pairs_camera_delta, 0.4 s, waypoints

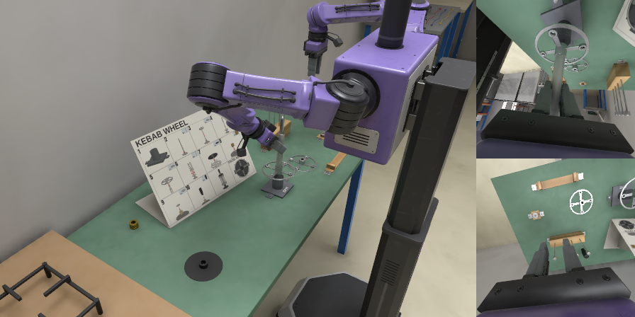R 290 -332 1494, 0 84 55, -56 46 -69, 30. L 140 -38 1318, 63 41 65, -45 -49 75, 20. Base. Camera 865, 0 -84 -55

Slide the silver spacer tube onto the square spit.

R: position x=+0 y=+0 z=+0 | L: position x=+0 y=+1 z=+1 rotation rx=-0.2 ry=-0.4 rz=+0.5 grip=+20 | base forward=+0 left=+0 turn_left=+0.0
